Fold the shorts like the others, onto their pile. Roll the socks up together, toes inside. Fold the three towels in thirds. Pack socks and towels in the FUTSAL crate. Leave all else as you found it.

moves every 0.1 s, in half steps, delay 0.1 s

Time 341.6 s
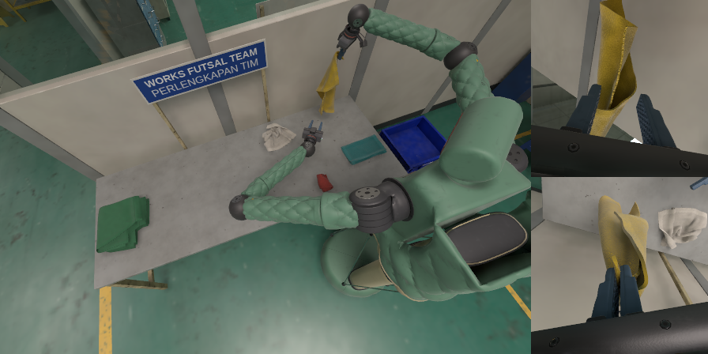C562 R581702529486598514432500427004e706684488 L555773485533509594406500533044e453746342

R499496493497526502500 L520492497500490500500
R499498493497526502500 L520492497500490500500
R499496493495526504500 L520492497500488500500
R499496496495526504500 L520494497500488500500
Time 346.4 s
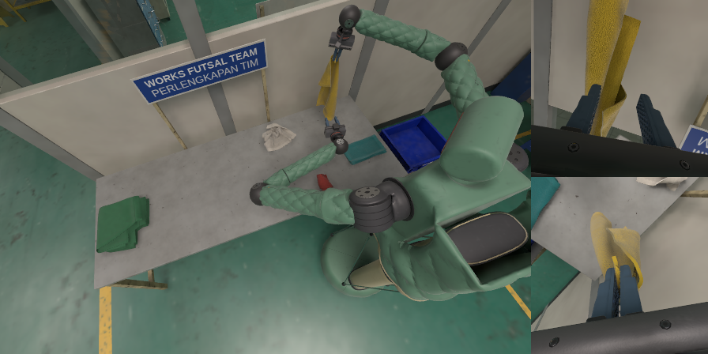C562 R575703526491599510403489523004e697685489 L574769487492509599400500492044e472766366

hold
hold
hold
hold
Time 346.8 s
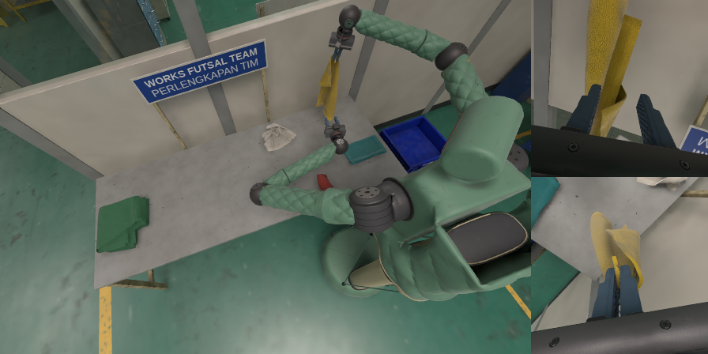C562 R575703526491599510403489523004e697685489 L574769487492509599400500492044e472766366

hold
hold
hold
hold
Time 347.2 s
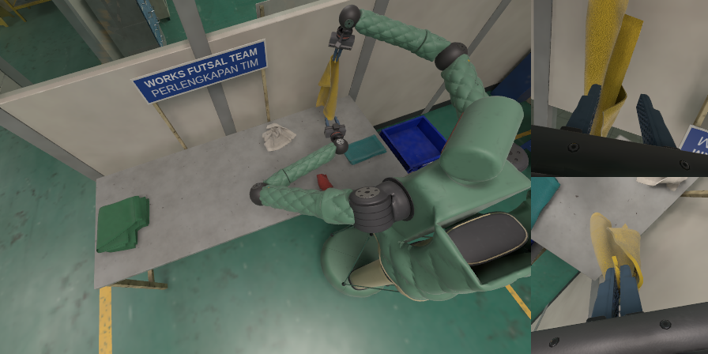C562 R575703526491599510403489523004e697685489 L574769487492509599400500492044e472766366

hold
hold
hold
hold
L508482501500496500492
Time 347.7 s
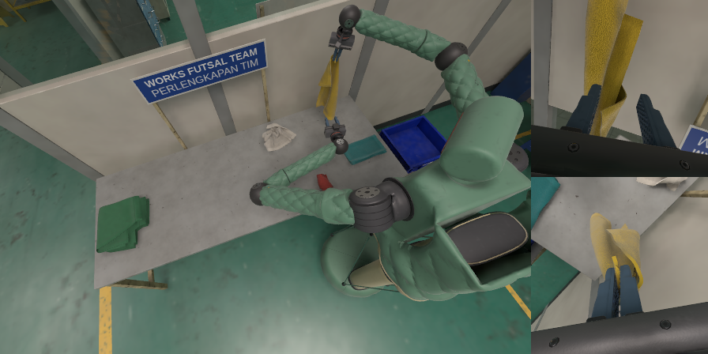C562 R575703526491599510403489523004e697685489 L574769487492509599400500492044e472766366

L514466504497494500500
L519446511496490498500
L519434518496486498500
L520428525494484499500
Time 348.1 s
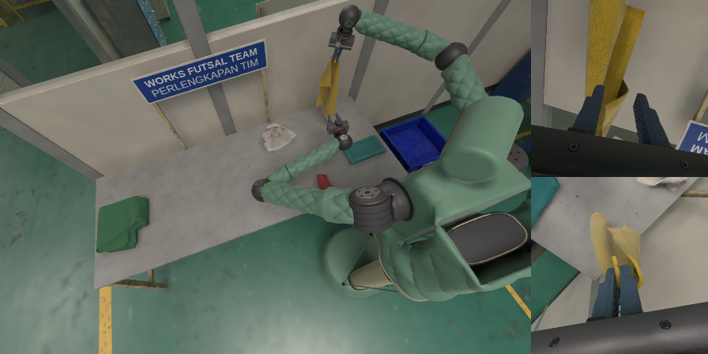C562 R575703526491599510403489523004e697685489 L577759489485511598401500485036e477765374

L518430529494484499500
L514430537494482499500
L511438542493480498500
L503444552493478498500
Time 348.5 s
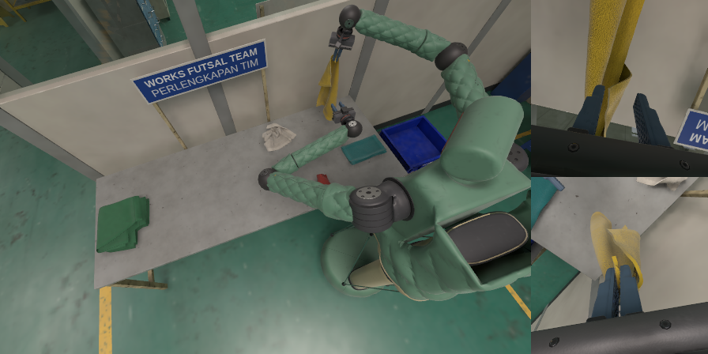C562 R575703526491599510403489523004e697685489 L580746498473516595404500472036e486763389

L497456557492476496500e571518561
L489466563492476496500e580534549
L486478562492478496500e575532543
L484484554494482499500e564528528
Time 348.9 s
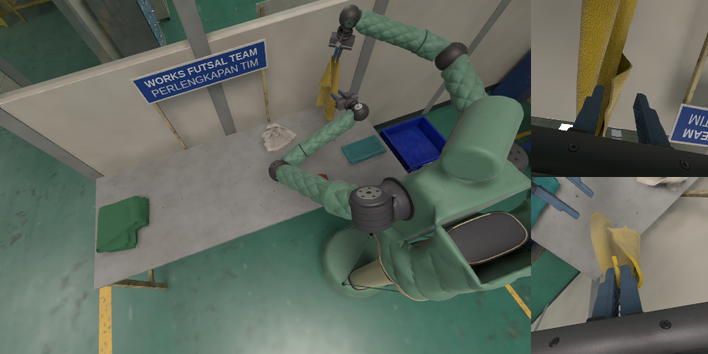C562 R575703526491599510403489523004e697685489 L578739511458523588410500457036e500767400

L487492538497488500500e555534515
L492496519499494498500e535526505
L497496502500498500500
hold
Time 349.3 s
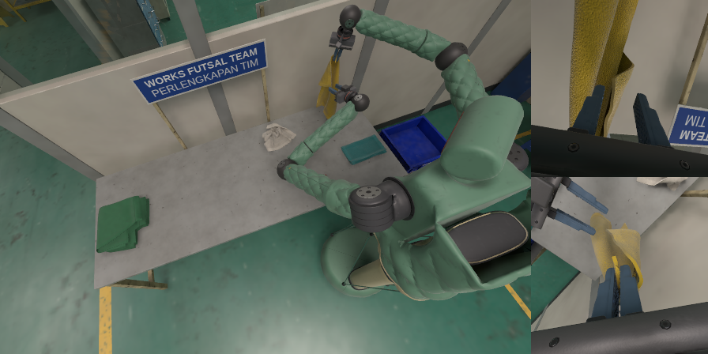C562 R575703526491599510403488523004e697685489 L576738517453525585413500452036e507772402

hold
hold
hold
L498498497
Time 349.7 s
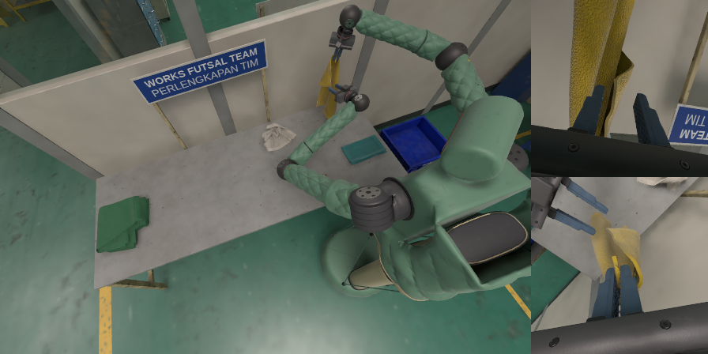C562 R575703526491599510403489523004e697685489 L576738517453524585413500452036e507772402

hold
hold
hold
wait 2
L497498502e510510497
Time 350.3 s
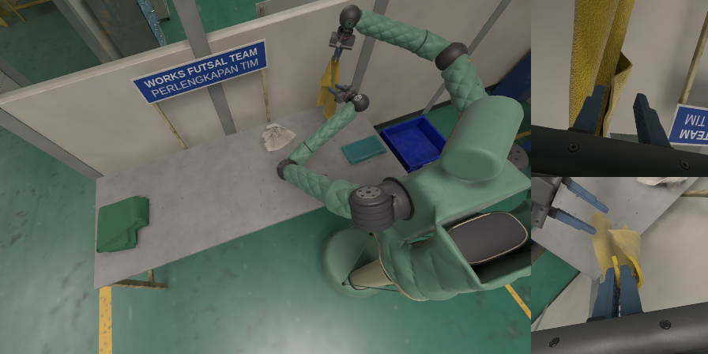C562 R575703526491599510403489523004e697685489 L576738517453524585413500452036e507772402

L492500509e518520493
L490502516e527530492
L487502523e537538491
L486504527e541540490
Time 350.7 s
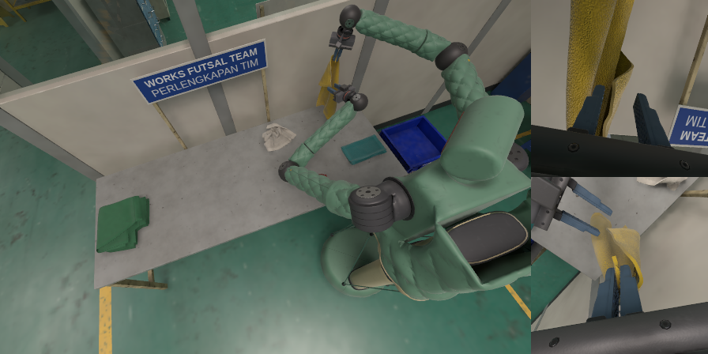C562 R575703526491599510403489523004e697685489 L574739520453524585412500452036e512778400

L486504524e539536492
L489502519502500499500e535530493
L492500512e525520496
L494498505e514510499
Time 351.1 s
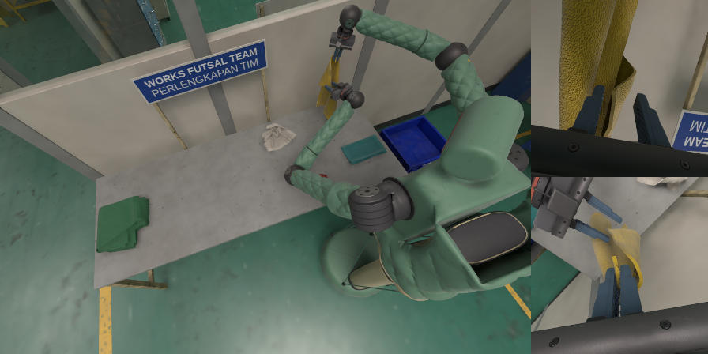C562 R575703527491599510403488523004e697685489 L572740525453525585412500452036e519784398

hold
hold
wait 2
L500496497500500500464
hold
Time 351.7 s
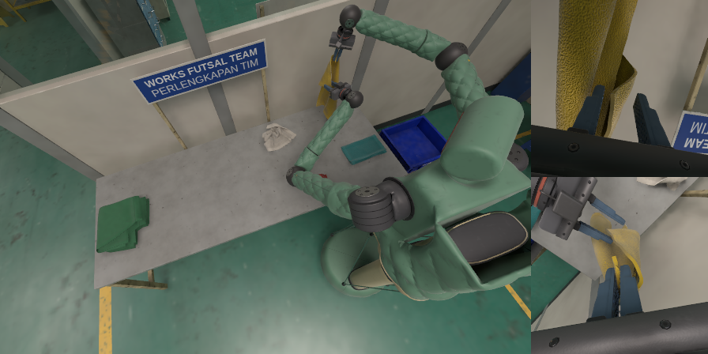C562 R575703526491599510403488523004e697685489 L571740526453524585412500452036e520784398

hold
hold
hold
hold
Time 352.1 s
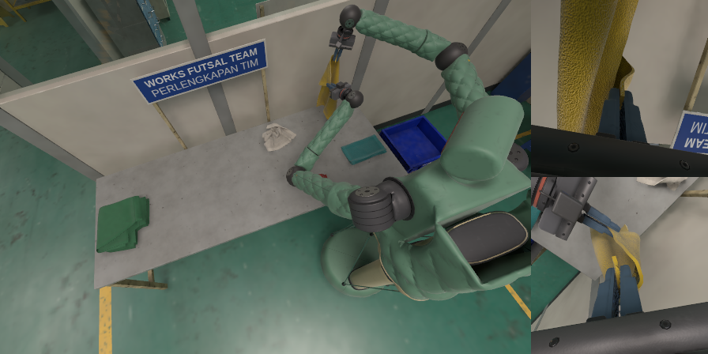C562 R575703526491599510403488523004e697685489 L571740526453524585412500452003e520784398

hold
hold
hold
hold
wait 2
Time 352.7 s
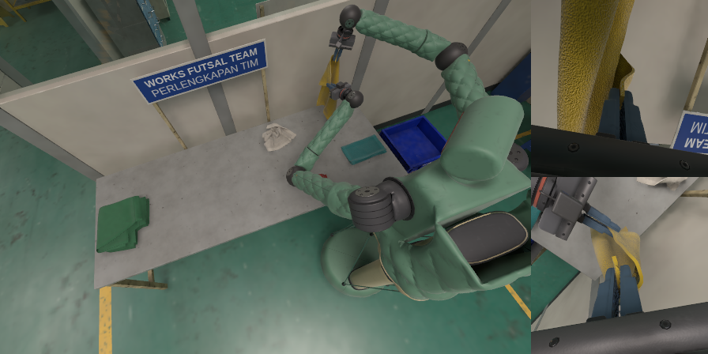C562 R575703526491599510403488523004e697685489 L571740526453524585412500452003e520784398

hold
hold
hold
hold
R500496497502496499500 L498498497503506500500
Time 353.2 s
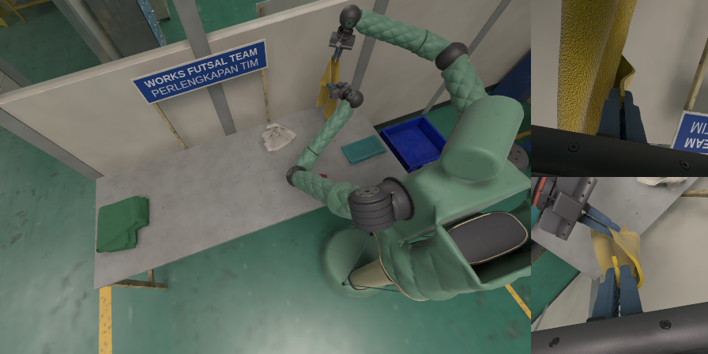C562 R575703526491599510403488523004e697685489 L571740526453524585412500452003e520784398

R503494500502490499500 L499498498507514502500
R504494502502484499500 L499496498511522504500
R507494502502478499500 L499494498514530504500
R510496503503476498500 L499496498515532503500
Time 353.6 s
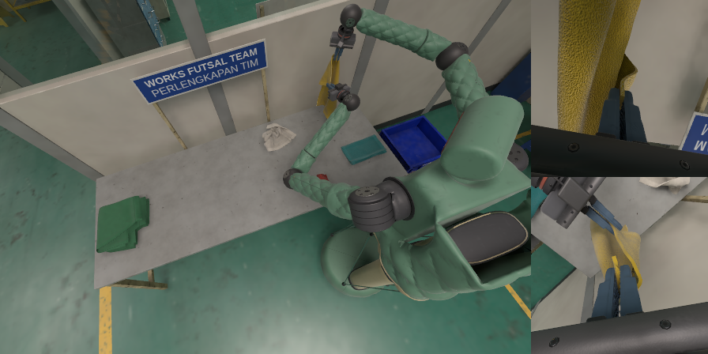C562 R577702527490599510401489512004e698685489 L571740526466517592406501465003e512784393

R511496504503476498500 L500496500515532503500
R512496506503476498500e500500500 L501494502515534503500
R512496506503474498500 L503494500515534503500
R514496504504474499500 L503494500515532503500e428458478
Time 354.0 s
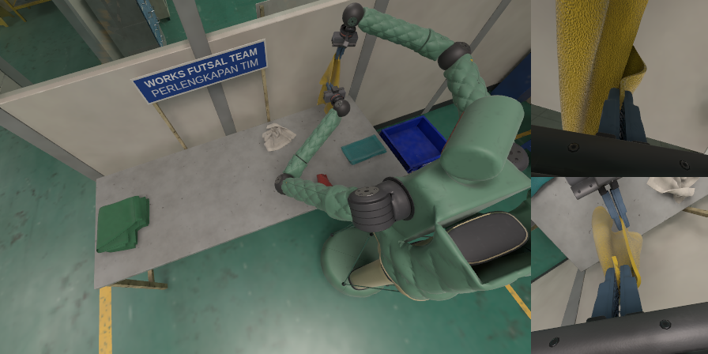C562 R579702529490599510401491494004e701684489 L571740527488506599401502488003e500782384

R514498504504476499500 L503496500514532504500
R516496508503476498500 L500492500514532502500
R516496508503474498500 L502492499516534498500
R518498506503474498500 L500492500517532496500e463476483
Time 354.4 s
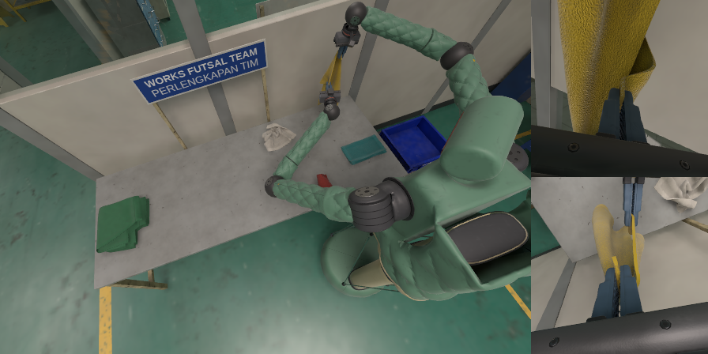C562 R582702531490599511403492476004e704685489 L572739527511496599401501511003e489776379

R519498508503476498500 L501492502517532496500e464468490
R519498508503476498500 L501490504515532496500e475476494
R520498509503476498500 L500492503515532496500e491492495
R522500508502476499500 L501492502515532496500e506510495
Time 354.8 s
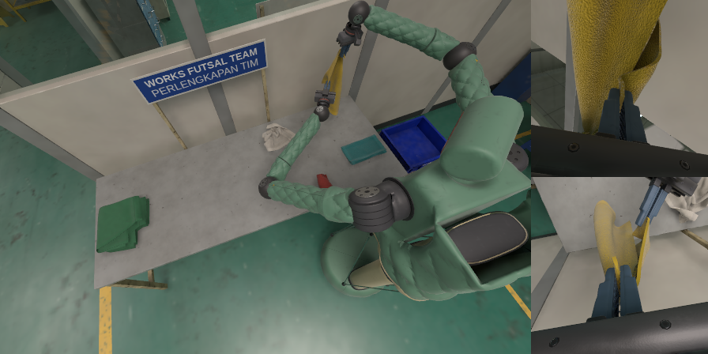C562 R586703533489599511409495459004e707685488 L571738528533483593406502533003e482771375

R523498510503474500500 L502492503515532496500e524528498
R524498511504474499500 L504492505512534496500
R527500512505472496500 L505492506509534498500
R528500513505470496500 L507490505506534498500e537524521
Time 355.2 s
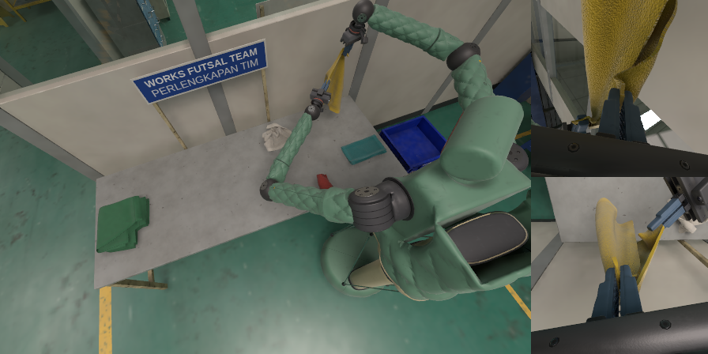C562 R591703536489599511419497442004e711686488 L572737530553475581416500555003e485775375

R528500513506468498500 L506488508503534500500e537518530
R530500515504466499500 L507486509500536500500e538512538
R531502516503466498500 L507484509500536500500e539506546
R532502518505468496500 L509484508498534501500e532492549
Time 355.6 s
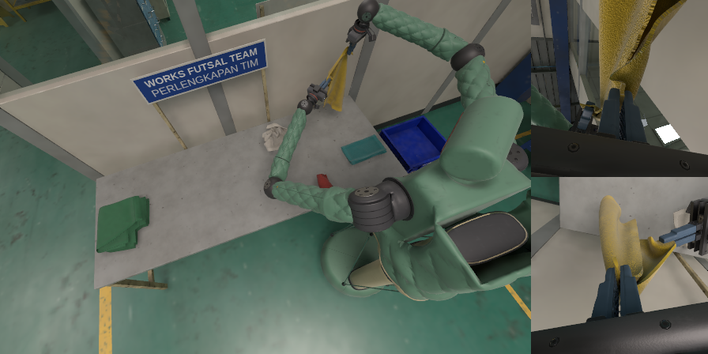C562 R597704540487599511434500424004e716687487 L573735532572474565433500574003e490777380

R530502515506468498500 L509482508498532504500e520474553
R528502513506468498500 L508482507493528513500
R526502513505472496500 L507484505491520520500
R515500506503482498500 L501488502492510516500
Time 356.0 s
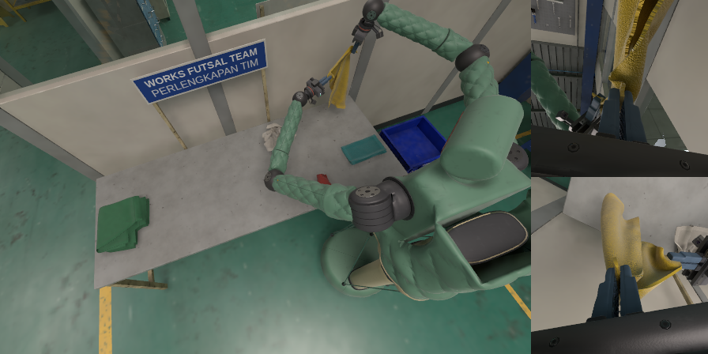C562 R603706544487598512453504412004e721687486 L575732534585483550449499586003e488767388

L499494498
hold
hold
hold
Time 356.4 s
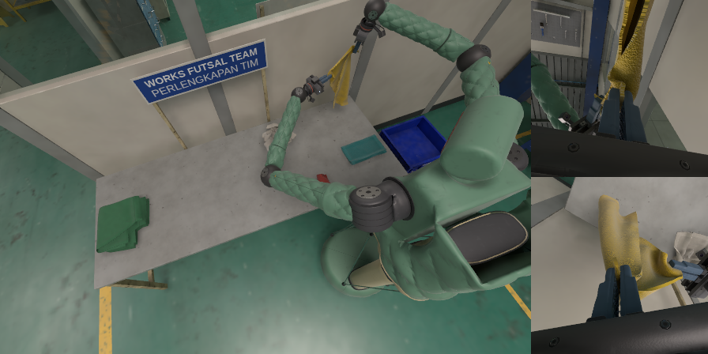C562 R604706544487598512455505411004e721687486 L575732534586486550450499586003e486764389

hold
hold
R498496497
hold
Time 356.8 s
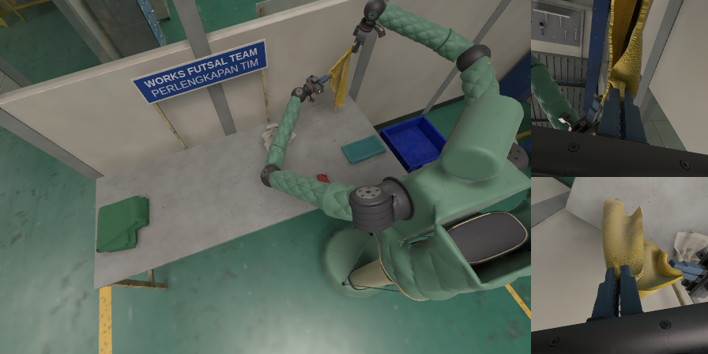C562 R604706544487598512455505411004e721687486 L575732534586486550450499586003e486764389

hold
hold
hold
hold
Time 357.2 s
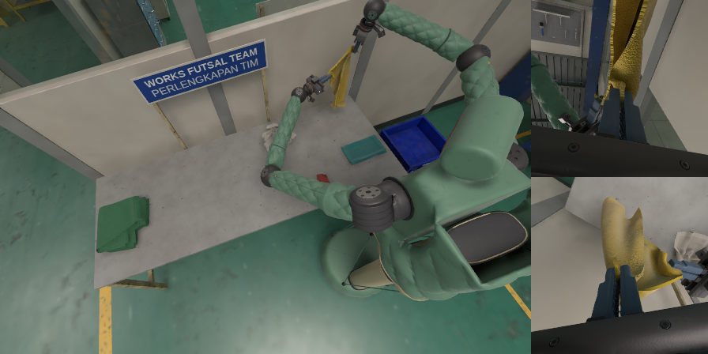C562 R603706544487598512455505411004e721687486 L575732534586486550450499586003e486764389

R510500503502488499500e491500502 L504490502494508512500
R520504509504476499500 L507484505487514523500
R527504514504470499500 L506478508485516530500
R527506512503470498500 L508484507485516530500e487404554
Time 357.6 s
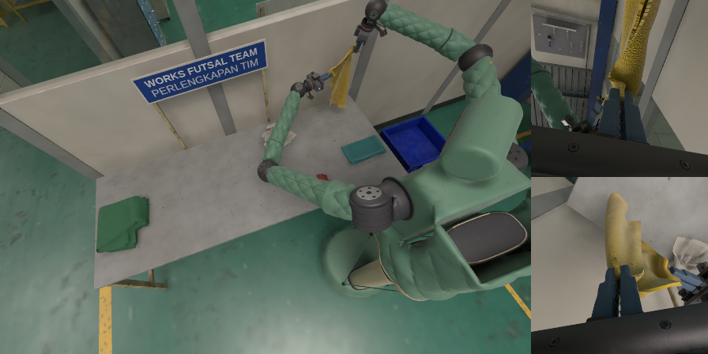C562 R607707546486598512468507406004e724687485 L576730536590501544456499590003e482751394

R524506511505472496500 L509480505485516530500
R522506511506472498500 L507480505485512530500
R520506509504474499500 L507482505487508531500
R519504508503476498500 L507484505488504533500
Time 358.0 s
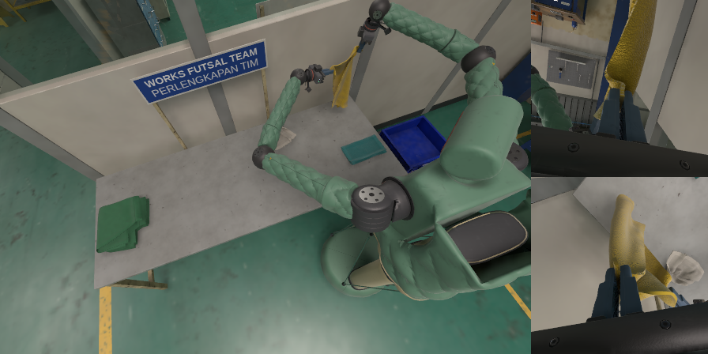C562 R611709549485598512488510401004e727689484 L577727538591524534465500593003e478732402

R517504509503476498500 L507482505488502533500e511412545
R515504509504476499500 L508482504487502536500
R515504509504476499500 L509484505487504536500
R516504508506478498500 L509484505488504533500
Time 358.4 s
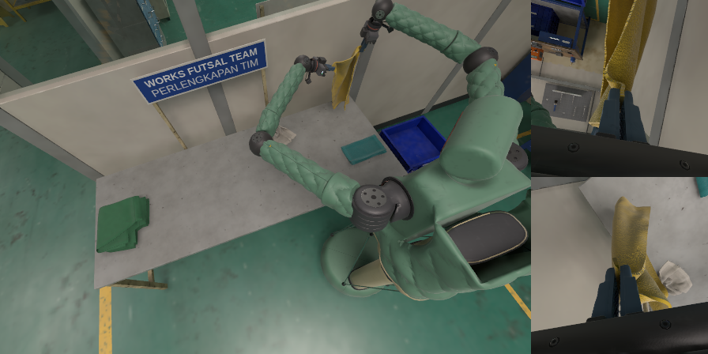C562 R615711552485598512505513401004e730690483 L579724539582549530466500594003e479712409

R516504508505478496500 L508484507488502533500
R513504507503478498500 L507484505488502533500e540428547
R512504506503480498500e490504503 L508484504488502533500e546430545
R512504506504484499500e494502502 L505484503489500534500e549438545
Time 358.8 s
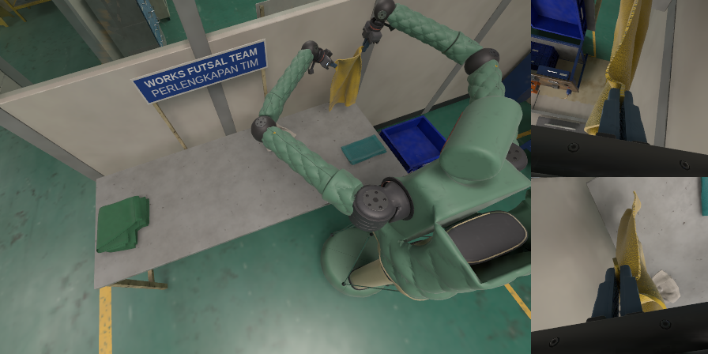C562 R619713554485598512520515403004e732691483 L581722541569569523467501595003e484696416

R512500506503488500500 L510482503489502534500
R514508504500492500500 L508488504489500534500
R511502507503494500500 L508484507489500532500e563442544
R511504507503494500500 L507484505488500533500
